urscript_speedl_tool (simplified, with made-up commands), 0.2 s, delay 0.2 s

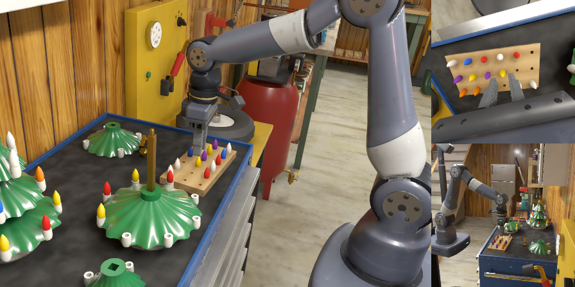R 3 458 857, 0 100 0, -23 0 -97, 24. Base. Camera 529, 4 46 89, 100 -9 0

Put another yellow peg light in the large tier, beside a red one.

speedl(in_tool([0.000, 0.000, 0.000, 0.00, 0.00, 0.00]), a=5)
rq_move(199)
set_base([0.000, 0.000, 0.00])
